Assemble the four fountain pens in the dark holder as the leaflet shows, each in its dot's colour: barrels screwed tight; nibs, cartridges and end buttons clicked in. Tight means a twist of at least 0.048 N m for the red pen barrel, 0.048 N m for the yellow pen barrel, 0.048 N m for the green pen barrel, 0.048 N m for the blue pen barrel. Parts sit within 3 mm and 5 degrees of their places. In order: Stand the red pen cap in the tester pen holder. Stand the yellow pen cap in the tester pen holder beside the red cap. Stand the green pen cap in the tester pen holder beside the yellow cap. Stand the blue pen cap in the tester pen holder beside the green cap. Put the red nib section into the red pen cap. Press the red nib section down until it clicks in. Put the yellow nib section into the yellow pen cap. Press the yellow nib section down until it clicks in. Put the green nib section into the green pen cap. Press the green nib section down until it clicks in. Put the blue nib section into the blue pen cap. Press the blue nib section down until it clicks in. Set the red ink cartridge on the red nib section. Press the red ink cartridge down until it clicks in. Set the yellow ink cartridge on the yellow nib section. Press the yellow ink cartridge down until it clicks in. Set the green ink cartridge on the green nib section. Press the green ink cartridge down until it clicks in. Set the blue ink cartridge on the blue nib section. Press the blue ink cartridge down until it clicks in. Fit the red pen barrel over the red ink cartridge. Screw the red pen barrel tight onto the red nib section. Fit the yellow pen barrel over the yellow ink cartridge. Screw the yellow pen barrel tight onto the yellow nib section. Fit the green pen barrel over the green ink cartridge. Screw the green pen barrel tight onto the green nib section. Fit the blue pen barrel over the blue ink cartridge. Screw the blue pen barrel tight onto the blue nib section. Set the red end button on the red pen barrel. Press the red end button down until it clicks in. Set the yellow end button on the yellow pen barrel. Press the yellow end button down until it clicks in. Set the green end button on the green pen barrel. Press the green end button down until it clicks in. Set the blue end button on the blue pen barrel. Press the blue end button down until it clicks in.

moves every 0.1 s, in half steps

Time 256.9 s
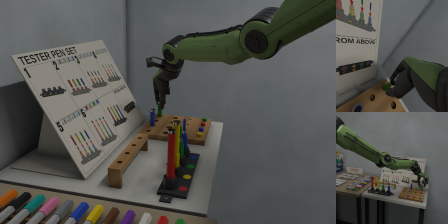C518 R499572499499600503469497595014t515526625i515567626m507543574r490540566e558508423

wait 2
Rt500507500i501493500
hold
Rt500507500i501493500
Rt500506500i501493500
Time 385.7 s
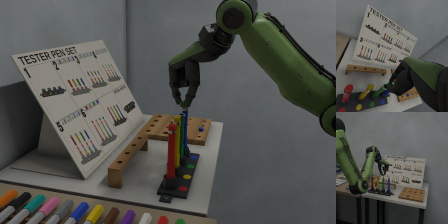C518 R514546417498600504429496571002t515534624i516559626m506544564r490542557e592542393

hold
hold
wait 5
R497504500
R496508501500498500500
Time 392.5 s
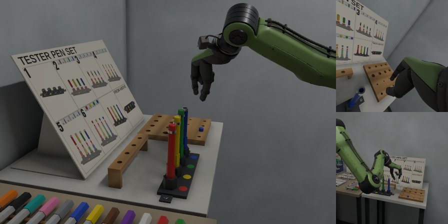C518 R526549447495599514466485593011t515528625i515565626m507543574r490540566e608529415

R517524569496538498500
R517536571496536498500
R517558571494532497500
R516576567493524498500
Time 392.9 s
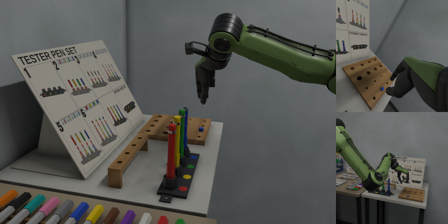C518 R530557461499599510490490599011t515528625i515565626m507543574r490540566e604527417

R514588550493512498500
R510592531494502500500
R507578513494494500500
R504558504496492501500
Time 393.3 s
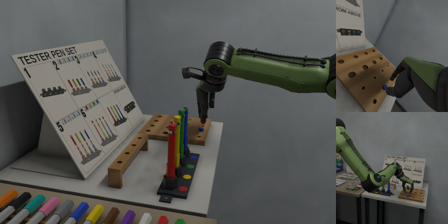C518 R532574468500600505494495600011t515528625i515565626m507543574r490540566e603529415

R500538500499492501500
R500526500500492500500
R500514500500494500500
hold
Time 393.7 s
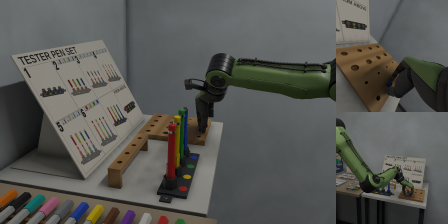C518 R532580468500600504489496599011t515528625i515565626m507543574r490540566e604530413

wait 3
Rt501499500
hold
hold
Rt500505500i500494500
R499500499
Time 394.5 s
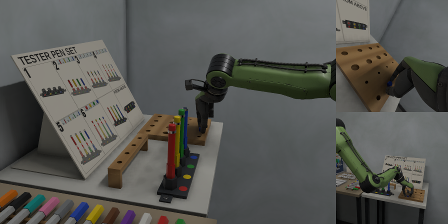C518 R532580468500600504489496599008t515530625i515563626m507543574r490540566e604530413

Rt500505500i501494500
Rt500505500i501494500
R499500501t500504500i500499500
Rt500503500i500499499
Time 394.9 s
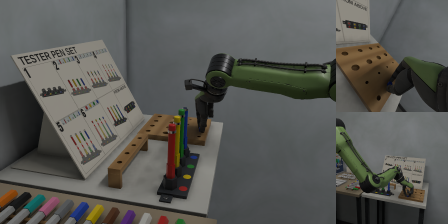C518 R531580468500600504489496599003t515534625i516560626m507543574r490540566e604531413

Rt500504499i501493498m500500499
Rt501507498i502489497m500500497r500500497
hold
Rt501508497m500500497r500500497
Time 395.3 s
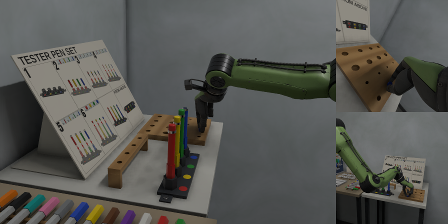C518 R531580468500600504489496599002t515534625i516558626m507543572r490540563e604531413

Rm500500497r500500497
Rm500500497r500500497
hold
Rm500500497r500501498
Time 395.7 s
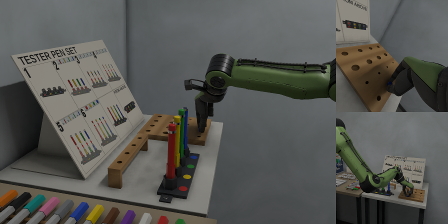C518 R531581468500600504489496599002t515534624i516558626m507544568r490540560e604531413

hold
hold
R501488499500504500500m500501498r500501498
R501476499500508500500
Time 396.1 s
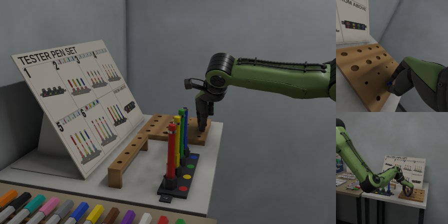C518 R532579468500600504491496600002t515534624i516558626m507544565r490541558e604530414

R499464499500512500500
R496452496500514500500
R492434486500516500500
R488418473500514500500
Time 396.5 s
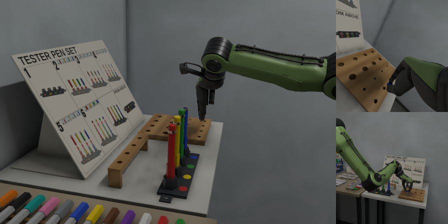C518 R531568466500600504501496600002t515534624i516558626m507545565r490542557e602529416

R482414454500502500500
R478422438499488499500
R474436428499474499500
R471450425500468500500
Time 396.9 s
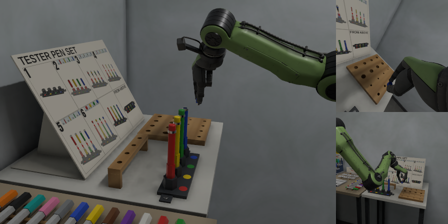C518 R526553454500600505490495599002t515534624i516558626m507545565r490542557e599529415

R471460425500464500500
R471468428499464499500
R471470428499464499500
R471474431500464500500t502508498r499501500
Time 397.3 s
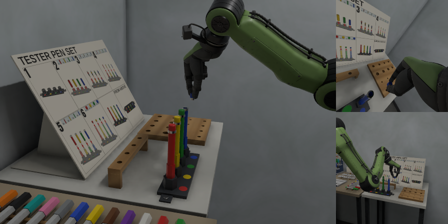C518 R520546439499600504466496594002t515534624i516558626m507545565r490542557e596533410

R474480434500466500500
R477488443500468500500
R484502460500478500500
R491514478500486500500
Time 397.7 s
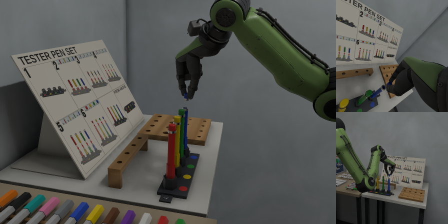C518 R517545430498600504448496585003t516534624i516558626m507545565r489543557e593537404

R497514491
hold
R499502499
hold
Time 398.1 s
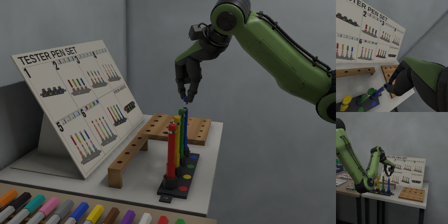C518 R516546429498600504447496584003t516534624i516558626m507545565r489543557e594538403

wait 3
R500500500500500500500
hold
hold
R499502501
R496506501
R497514500500498500500
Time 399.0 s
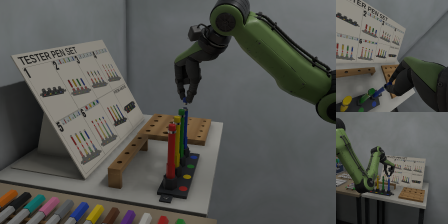C518 R516547429498600504447496584003t516534624i516558626m507545565r489543557e594538403

R500518500
R500518500500498500500
R500512500500498500500
R500506500
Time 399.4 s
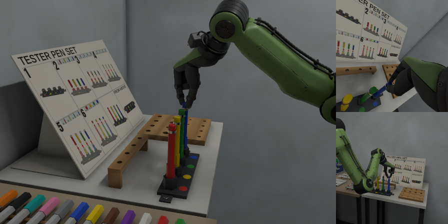C518 R516550429498600503445496584003t516534624i516558626m507545565r489543557e595538402

hold
hold
Rt500504499i500496499
Rt499500500i500499500
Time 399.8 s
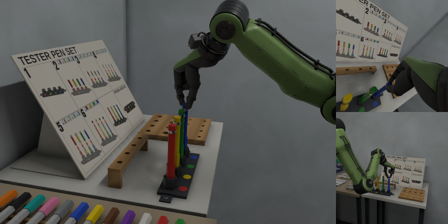C518 R516550429498600504445496584003t516533624i516558626m507545565r489543557e596538402

R500498500t500498500i500501500
Rt500497500i500502500
Rt501496500i500504500
Rt500496500i499506500m500500502r500499502
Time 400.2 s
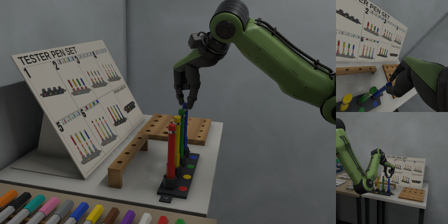C518 R516550429498600504445496584009t516530625i516561626m507545565r489543557e596538402

Rt500499500r500499505
Ri499502499m500498505r501498506
Rm500498505r501499505
Rm499500503r500499504
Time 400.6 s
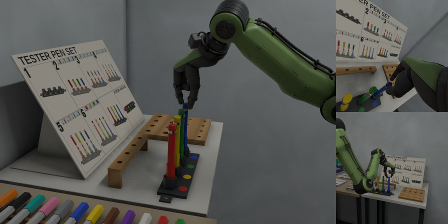C518 R516550429498600504445496584009t516529625i515564625m507543570r490541564e596538402

Rm499500502
Rm500500502
R503492497504496502500m500500502
R506484495510488507500m500500502
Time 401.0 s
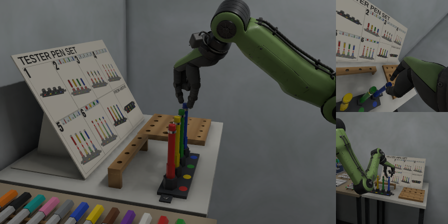C518 R516549429497600505444494582010t516529625i515565625m506543572r490540566e596538402

R512482489517480512500m500501502
R520490484518476513500
R523500481516476515500
R519508485514476515500
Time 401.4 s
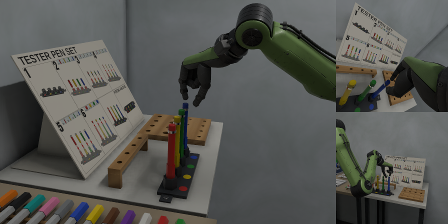C518 R520547427486598516432479571010t516529625i515565625m507544574r490540566e609536403

R512512489510482510500
R504512493504490504500
R500512497501496501500
R499514499500498500500
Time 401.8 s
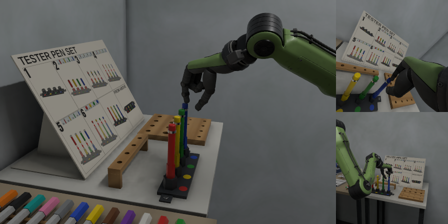C518 R520549426481597518428474565010t516529625i515565625m507544574r490540566e617534404

R501518501500498500500
R504522502499498499500
R504528504i500497500
R505534506499498496500
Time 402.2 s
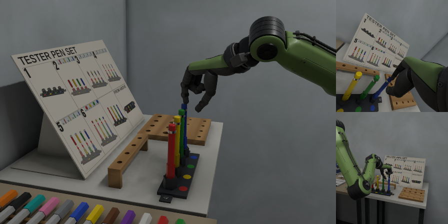C518 R520550425478596518427472563012t516529624i514568626m507544574r490540566e619533405

R505536506i501495500
Ri501493499
Ri501490499
Ri502488498
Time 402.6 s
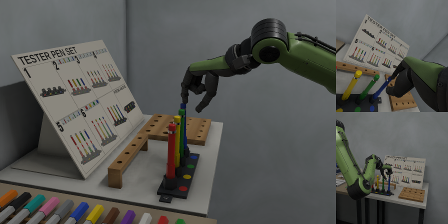C518 R521550426477596518427471561014t516529624i514571626m507544574r490540566e621532406

Ri502487498
Ri502485498
Ri502484497
Ri503484497
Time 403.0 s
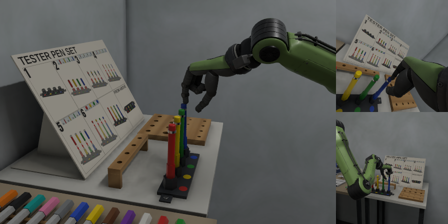C518 R521550426477595518427470561012t516529625i514568626m507544574r490540566e621532406

Ri503484496
hold
Ri502488497
Ri501490498
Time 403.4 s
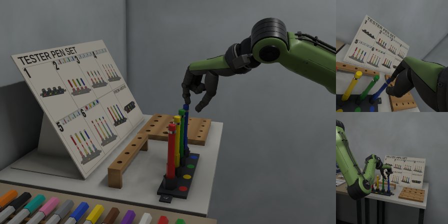C518 R520549425477595518427470561008t516529625i516561624m507544574r490540566e621532406

hold
Ri501494499
Rt499499500i500498500
R503512509496508490500t500490500i500509501
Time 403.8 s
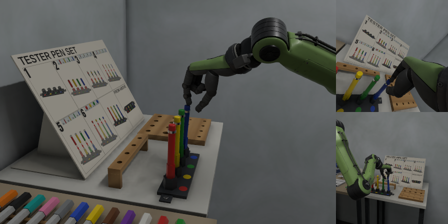C518 R521549425477596518427471562008t515529625i516559624m507544574r490540566e621532405

R504476510496516493500t500488500i500515502
R504440510497522494500t500490500i500516502
R510408507499526499500i499511501
R527418511499530499500i499505500
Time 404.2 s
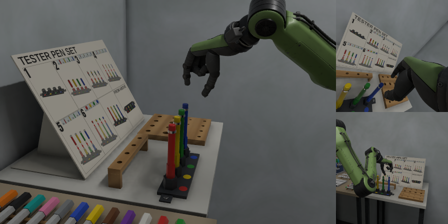C518 R523537427483597519437474573028t515517625i515576626m506544574r490540566e613533408

R539444521500530500500
R532474522501522499500
R516490515
hold
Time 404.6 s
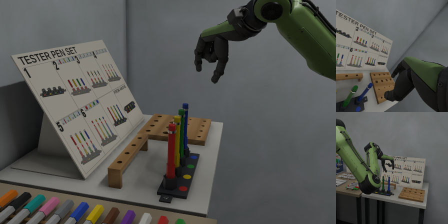C518 R528532431486597522447474580029t515517625i515577626m506544574r490540566e611528415

hold
hold
hold
hold
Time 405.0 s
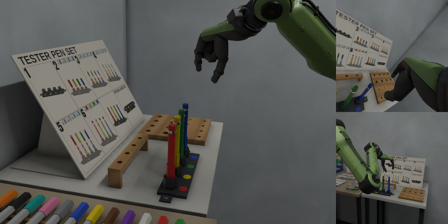C518 R528532430486597522446474580029t515517625i515577626m506544574r490540566e611528415

R500502500
hold
hold
hold
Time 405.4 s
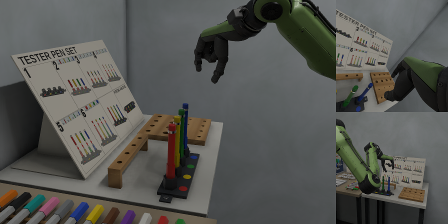C518 R528532430486597522446474580029t515517625i515577626m506544574r490540566e611528415

hold
hold
hold
hold
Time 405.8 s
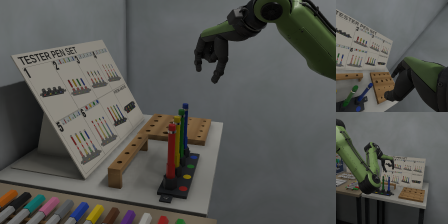C518 R528532430486597522446474580029t515517625i515577626m506544574r490540566e611528415

hold
hold
hold
hold
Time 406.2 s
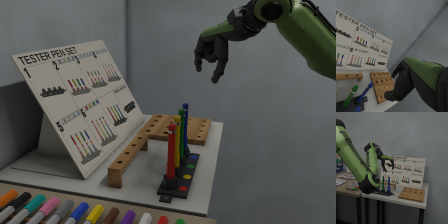C518 R528532430486597522446474580029t515517625i515577626m506544574r490540566e611528415

done
